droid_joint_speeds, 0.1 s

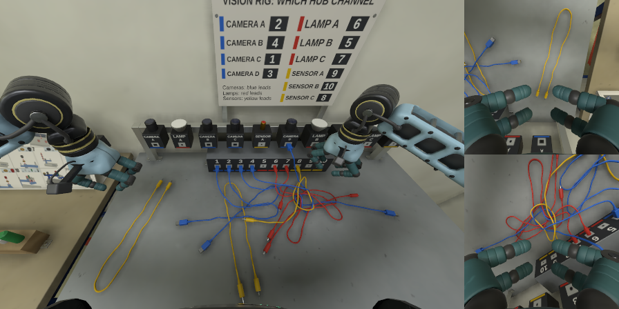R joints 73 68 -61 114 -92 104 172, 430 -294 191, 2 -1 -100, 61 79 0, 25, tips 19 -20 109, 19 20 109, -19 21 109, -19 -20 109. L joints 86 80 -66 131 -77 106 142, 346 287 236, -1 0 -100, 0 100 0, 25, tips 19 21 109, 19 -21 109, -19 -21 109, -19 21 109. Torso joints 735. Base. Head 0 47. Camera 133 0 575, 68 0 -73, 0 -100 0

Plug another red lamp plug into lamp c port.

[-1.30, -0.09, 1.54, -0.18, -0.38, 0.42, 0.04, 0.78, 0.000, 0.000, 0.000, 0.000, 0.000, 0.000, 0.000, 0.000, 0.000, 0.000, 0.000, 0.000, 0.00, -0.01, 0.00, -0.01, 0.00, 0.00, 0.00, 0.77, 0.000, 0.000, 0.000, 0.000, 0.000, 0.000, 0.000, 0.000, 0.000, 0.000, 0.000, 0.000, -0.001, 0.000, 0.000, 0.00, 0.00, 0.00]
